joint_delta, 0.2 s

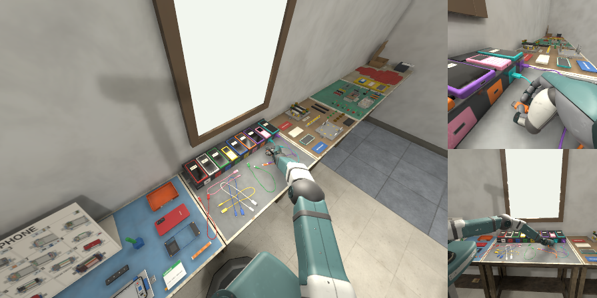R joints -42 83 48 -4 52, 643 566 7, -1 63 -78, 100 4 2, 0, tips 17 35 107, 18 58 108, 7 43 74. Torso joints 698. Base. Head 52 50. Camera -13 233 825, 40 51 -77, 79 -62 0

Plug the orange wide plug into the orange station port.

R500503496502500503t498497502i500500499m500500500 B500500500
